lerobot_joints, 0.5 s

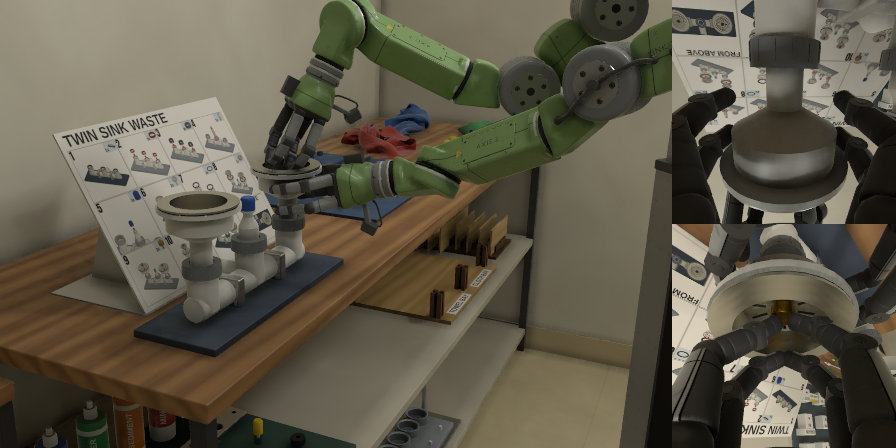R joints 23 -18 48 85 156 109 33, 522 -339 195, 47 0 -89, -1 100 0, 3, tips 17 -8 145, 18 11 146, -18 4 145, -18 -5 145. L joints -60 13 38 14 55 31 -153, 505 -334 145, 79 -57 -21, 58 81 0, 82, tips 18 49 147, 18 -49 147, -18 -51 146, -18 52 147. Torso joints 821. Base. Camera 836 884 492, -30 -90 -31, -95 32 0
{"right_j1.pos": 23.5, "right_j2.pos": -18.2, "right_j3.pos": 48.4, "right_j4.pos": 85.3, "right_j5.pos": 155.8, "right_j6.pos": 109.1, "right_j7.pos": 33.5, "right_grip.pos": 3, "right_thumb_x.pos": 16.9, "right_thumb_y.pos": -8.4, "right_thumb_z.pos": 145.0, "right_index_x.pos": 18.4, "right_index_y.pos": 11.0, "right_index_z.pos": 145.7, "right_middle_x.pos": -18.4, "right_middle_y.pos": 4.5, "right_middle_z.pos": 144.7, "right_ring_x.pos": -18.4, "right_ring_y.pos": -4.6, "right_ring_z.pos": 144.6, "left_j1.pos": -59.8, "left_j2.pos": 12.7, "left_j3.pos": 37.6, "left_j4.pos": 13.9, "left_j5.pos": 55.3, "left_j6.pos": 30.7, "left_j7.pos": -153.1, "left_grip.pos": 65, "left_thumb_x.pos": 18.4, "left_thumb_y.pos": 49.3, "left_thumb_z.pos": 146.7, "left_index_x.pos": 18.4, "left_index_y.pos": -49.0, "left_index_z.pos": 146.8, "left_middle_x.pos": -18.4, "left_middle_y.pos": -51.1, "left_middle_z.pos": 146.3, "left_ring_x.pos": -18.4, "left_ring_y.pos": 52.2, "left_ring_z.pos": 146.7, "t1.pos": 820.5, "forward.pos": 0.0, "left.pos": 0.0, "turn_left.pos": 0.0}

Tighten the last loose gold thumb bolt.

{"right_j1.pos": 19.2, "right_j2.pos": -18.7, "right_j3.pos": 47.3, "right_j4.pos": 87.3, "right_j5.pos": 148.0, "right_j6.pos": 106.8, "right_j7.pos": 51.5, "right_grip.pos": 0, "right_thumb_x.pos": 18.2, "right_thumb_y.pos": -9.6, "right_thumb_z.pos": 144.3, "right_index_x.pos": 18.4, "right_index_y.pos": 7.2, "right_index_z.pos": 143.1, "right_middle_x.pos": -18.4, "right_middle_y.pos": 7.1, "right_middle_z.pos": 143.3, "right_ring_x.pos": -18.4, "right_ring_y.pos": -7.2, "right_ring_z.pos": 143.1, "left_j1.pos": -60.2, "left_j2.pos": 12.9, "left_j3.pos": 37.6, "left_j4.pos": 13.5, "left_j5.pos": 55.6, "left_j6.pos": 31.8, "left_j7.pos": -153.7, "left_grip.pos": 66, "left_thumb_x.pos": 18.4, "left_thumb_y.pos": 49.4, "left_thumb_z.pos": 146.6, "left_index_x.pos": 18.4, "left_index_y.pos": -48.8, "left_index_z.pos": 146.1, "left_middle_x.pos": -18.4, "left_middle_y.pos": -9.5, "left_middle_z.pos": 139.7, "left_ring_x.pos": -18.4, "left_ring_y.pos": 9.7, "left_ring_z.pos": 139.3, "t1.pos": 820.3, "forward.pos": 0.1, "left.pos": 0.0, "turn_left.pos": 0.0}
